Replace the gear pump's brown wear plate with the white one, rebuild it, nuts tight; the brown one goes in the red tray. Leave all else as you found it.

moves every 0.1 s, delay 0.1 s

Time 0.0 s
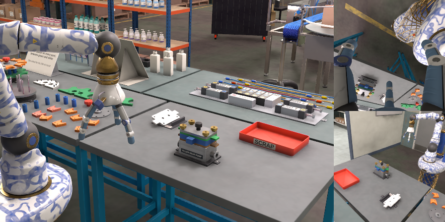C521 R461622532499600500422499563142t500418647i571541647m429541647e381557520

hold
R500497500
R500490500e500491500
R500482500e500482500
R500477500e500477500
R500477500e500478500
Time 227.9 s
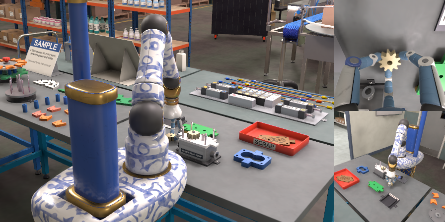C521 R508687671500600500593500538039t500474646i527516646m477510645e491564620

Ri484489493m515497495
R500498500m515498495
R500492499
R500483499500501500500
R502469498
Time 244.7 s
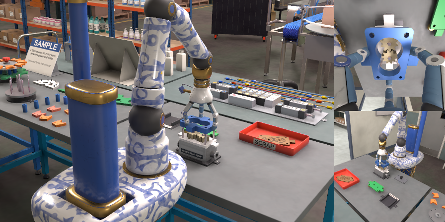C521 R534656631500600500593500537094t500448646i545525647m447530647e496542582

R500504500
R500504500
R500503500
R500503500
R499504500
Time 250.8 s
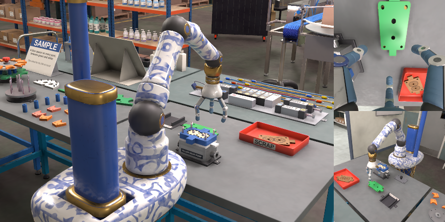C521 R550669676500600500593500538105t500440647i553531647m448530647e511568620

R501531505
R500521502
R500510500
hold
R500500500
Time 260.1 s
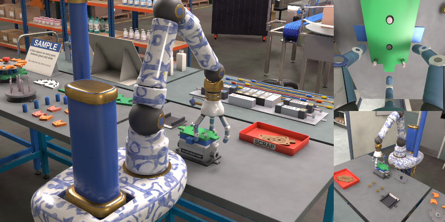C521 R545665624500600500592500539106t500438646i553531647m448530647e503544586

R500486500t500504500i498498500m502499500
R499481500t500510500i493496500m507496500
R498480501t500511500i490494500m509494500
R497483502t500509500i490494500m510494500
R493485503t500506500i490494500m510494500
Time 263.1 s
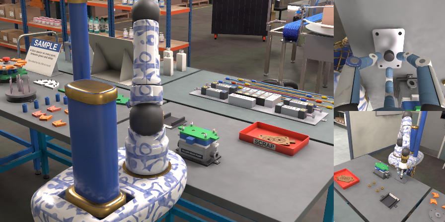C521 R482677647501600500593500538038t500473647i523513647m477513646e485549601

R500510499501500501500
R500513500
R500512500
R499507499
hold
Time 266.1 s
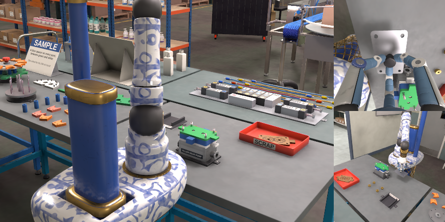C521 R487658646500600501593500537021t500483646i516510646m484509646e487542583

R516478496
R513485497
R518486495
R527483493
R538481490500501499500
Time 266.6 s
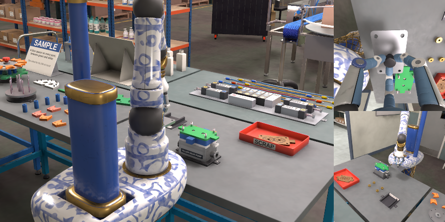C521 R496649643499600501593500537021t500483646i516510646m484509646e488540575

R546483487
R551488485
R553492486
R550498487
R546503487500501499500
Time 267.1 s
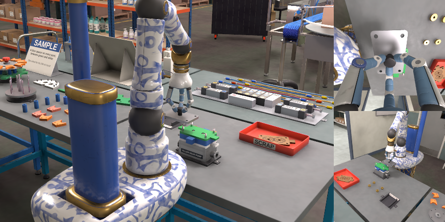C521 R521643636499600501593500536021t500483646i516510646m484509646e492540572

R533508490
R520510494
R509511498
R503509499
R501504499
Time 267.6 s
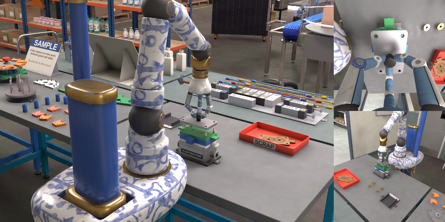C521 R533648632500600501593500536021t500483646i516510646m484509646e495541577

R500500499m530484478
hold
hold
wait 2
R499499500499501500500
R499501501
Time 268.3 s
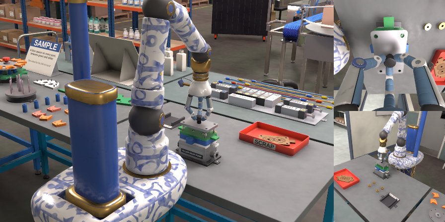C521 R533649632500600501594500535021t500483646i516510646m484509646e495541577

R499502501
R499503500
R499503499
R500503500
R500503500
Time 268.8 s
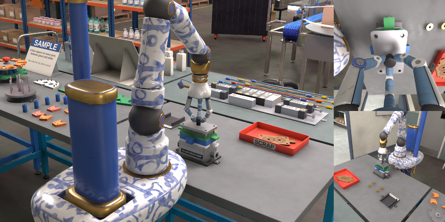C521 R533652632500600500594500535021t500483646i516510646m484509646e496541579

R500503500
R500503500
R500503500
R500503499
R500503499
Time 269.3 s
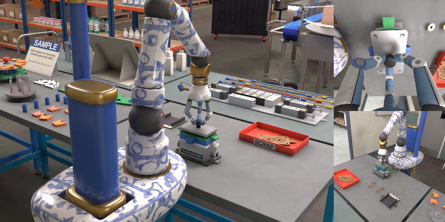C521 R533655632500600500594500535021t500483646i516510646m484509646e496542581

R500503499
R500503500
R500503500
R500503500
R500498500
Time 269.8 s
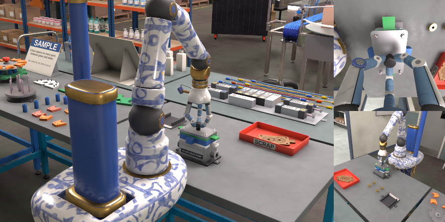C521 R533657632500600500594500535021t500483646i516510646m484509646e497542582

hold
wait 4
R500500500t500516492i479487487m521489488
Rt500504499i495497498m505497498
Rt500499500i501500500m499500500
Rt500499500i501501500m499501500
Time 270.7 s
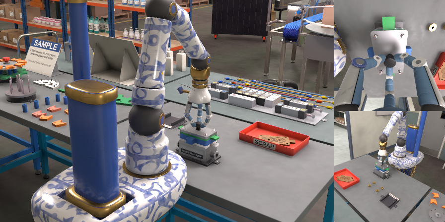C521 R533656632500600500594500535025t500481646i518511647m482510646e497542582

Rt500498500i501501500m499501500
Rt500498499i501501499m499501499
Rt500493500i505503500m495503500
Ri505503500m494503500
Ri504502500m496502500
Rt500498500m498501500
R500497500
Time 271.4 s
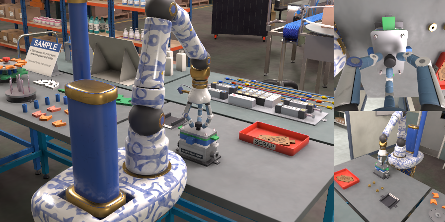C521 R533657632500600500594500535037t500474646i523514646m477513646e497542582

R500491500
R500486500t500501500i498499500m502499500
R500483501t500505498i494497498m505497498
R500483504500498500500t500500501i501500500m499500500
R498487510500496501500t500504499i496497499m505497499
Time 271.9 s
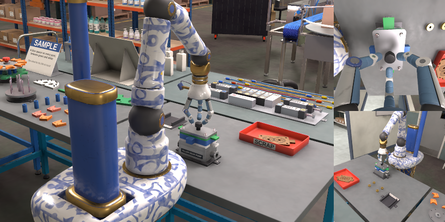C521 R533651632500600500594500535032t500476646i520512645m479512645e495541578

R497494519500494501500t500511496i486492494m514492494
R495502533500490500500t500500501i501501501m499501501
R494508544500486500500t500496502i504502502m496502502
R493512550500484500500m492505504
R493516551500483500500
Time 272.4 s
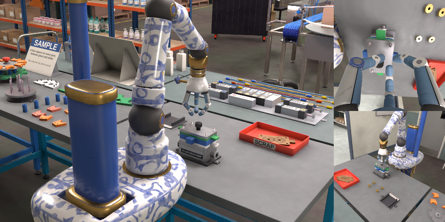C521 R531650648500600499586501551029t500477647i519511646m481511646e498545591

R492519551501482500500t500499500
R492521551501481500500
R493524549501479500500
R493528547501477500500
R494533541501476500500
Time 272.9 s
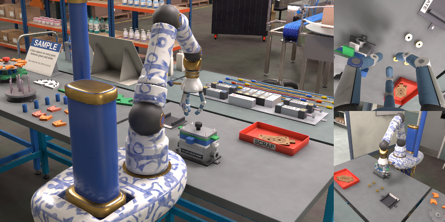C521 R527661674500600498563501577034t500475647i522512646m479512647e503559613

R495534533502476500500
R497529522502480500500
R499523512501484500500
R500519506501486500500
R499518505501487500500
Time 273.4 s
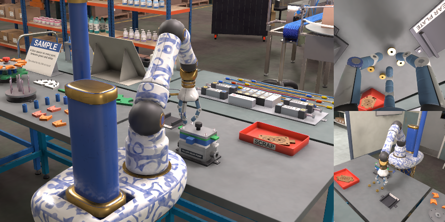C521 R526676687500600499532501595034t500475647i522512646m479512647e507570623

R499517503501487500500
R500515501500488500500
R500509500
R500503500500498500500
hold
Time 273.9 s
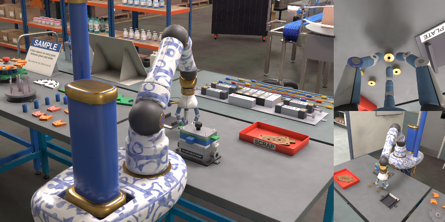C521 R525683689500600499514501599034t500475647i522512646m479512647e509574625

hold
R501501499501505500500
R501502499501511500500
R502504500501514500500
R501506500500513500500
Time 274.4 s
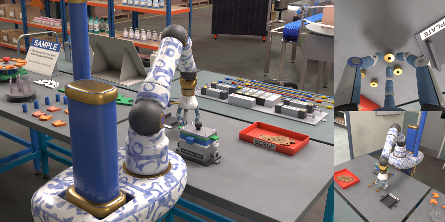C521 R526684689500600500526500596034t500475647i522512647m479512647e508574626

R501509499500509500500
R500511500
R500508500
hold
hold
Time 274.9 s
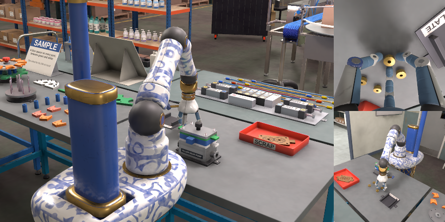C521 R526688689500600500534500594034t500475647i522512646m479512647e508576627

Rt500503500i498499500m502498500
Rt500506500i496498500m504497500
hold
Rt500506500i496498500m505498500
Rt500506500i496498500m505498500
Rt500501500i500499500m505498500
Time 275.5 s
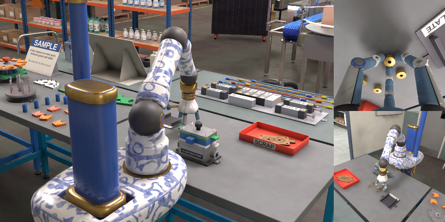C521 R526688689500600500534500594024t500481647i518511647m483510647e508576627

Rt500503499i497498499m503498499
Rt500508496i490494495m508494495
Rt500511495i486493493m511493493
hold
Ri489493494
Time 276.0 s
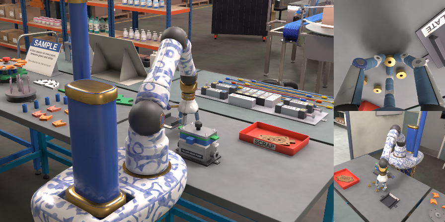C521 R526688689500600500534500594020t500483647i517510646m485509646e508576627

hold
hold
R500492500500497500500
R500482499500493500500
R500468497500488500500
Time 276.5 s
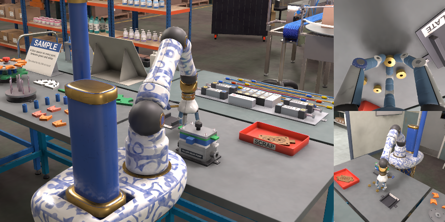C521 R526686689500600500531500595020t500483647i517510646m485509646e508574626

R499456493500483500500
R499450487500479500500t500511495i488492494m510493494
R498451482500478500500t500512494i487491493m512492493
R498461480500480500500t500513493i485490492m513491492
R498473480499483500500m514490492
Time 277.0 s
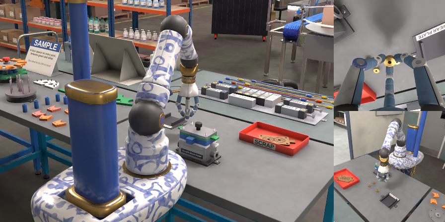C521 R525663682500600501498499600020t500483647i517510646m486509646e508560612

R498483483499487500500t500513494
R498488484499488500500
R497487475499482500500
R496485464500472500500
R495487454500460500500
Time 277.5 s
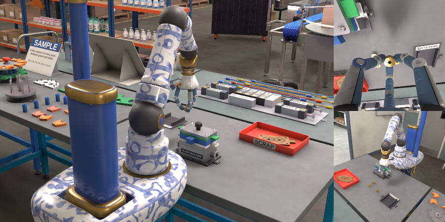C521 R524655671500600500468500595020t500483646i516510646m486509646e506551600

R494492450500450500500
R494496453499445500500
R495497459499443500500
R496499465499443500500
R496500468500443500500
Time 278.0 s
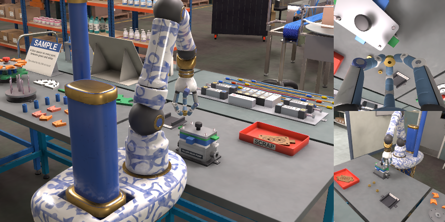C521 R521652648500600501405500531020t500483646i516510646m486509646e502543582

R497501472500444500500
R497503476500446500500
R498504483499455500500
R499505489499467499500
R499506494500480500500
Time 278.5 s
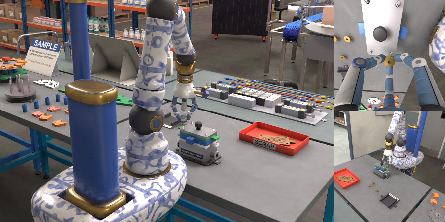C521 R519653635500600500417500444020t500483646i516510646m486509646e498541575

R499507498500490500500
Rt500512495i488491493m511491494
Rt500510496i490492495m508492496
R500500500500500500500
Rm509493495
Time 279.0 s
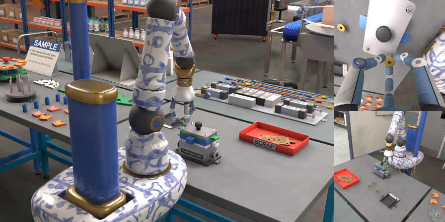C521 R519656634500600500426500433020t500482647i516510646m485508646e499541576

Rt500511495
R500501500
R500502501
R500503501
R500504500
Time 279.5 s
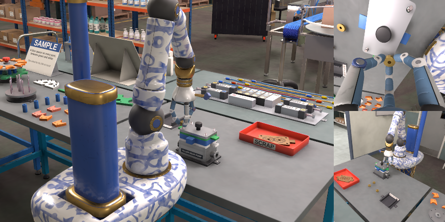C521 R519656635500600500426500433020t500482647i516510646m485508646e499541576

R500504499
R500504500
R500503500
R500503500
R500503500
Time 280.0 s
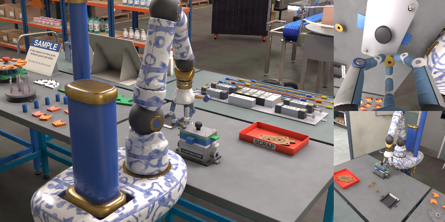C521 R519659634500600500426500433020t500482647i516510646m485508646e501542577

R500504500
Rt500512495i489490494m511492494
R500499500t500513494i488489493m513491493
Ri487489492m513491492
Rt500514493
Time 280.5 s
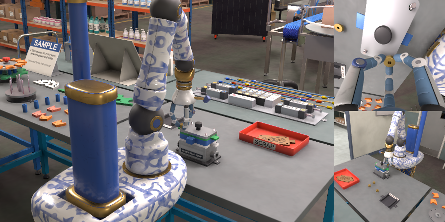C521 R519659635500600500426500433020t500483646i516509646m485508646e501542578

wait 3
R501500500500523500500t500510495i491491495m509493495
R501500500500546500500
R501500500500557500500t500511495i490491494m509492494
R501501500500558501500t500513494i488491493m511490493
R500500499500558501500t500514494i486490493m512489493
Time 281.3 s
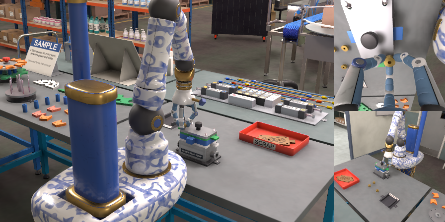C521 R519659635500600500401500489020t500482646i517509646m485509646e500542578

R500500499499558500500t500514493i485490492m513489492
R500500499499558500500i486490492
R500500500500558500500
R500500500500558501500
R500500500500559501500
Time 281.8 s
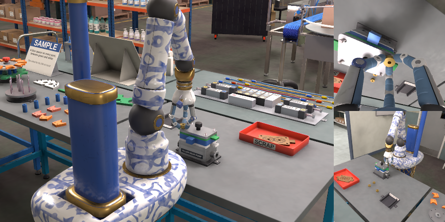C521 R519659635500600500442500581020t500482646i516509646m485508646e498542579

R500501500500559500500
R500500500500558500500
R500500500500557500500
R500500500500558500500
R499500500500558500500
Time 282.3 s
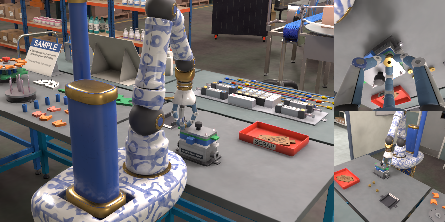C521 R519659634500600500542500591019t500482646i516509646m485508646e497541579

R499501500500558501500
R500500500500558501500
R500500500500558500500
R500501501500558500500
R500500501500559500500
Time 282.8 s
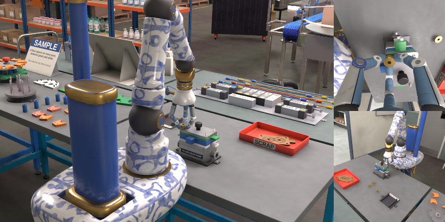C521 R519659634500600500600500509019t500482646i516509646m485508646e496541580

R500500501500559500500
R500501501500558500500
R500500501500558500500
R501500501500555500500t500511495i490492494m510492494
R501501501500542500500t500504498i496497498m503497498
